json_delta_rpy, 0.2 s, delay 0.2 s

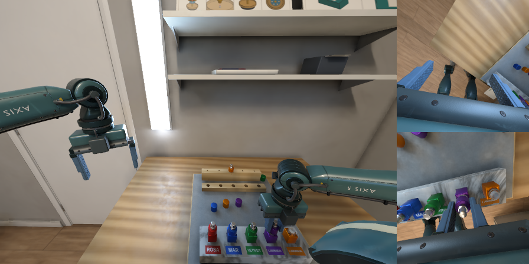R 256 -363 111, 0 -1 -100, -42 -91 1, 27. L 492 62 305, 0 0 -100, 0 -100 0, 110. Base. Camera 114 -38 551, 84 -37 -40, -41 -91 0

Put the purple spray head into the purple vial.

{"right": {"position": {"x": 0.1, "y": -0.1, "z": -3.7}, "grip": 0.19}}
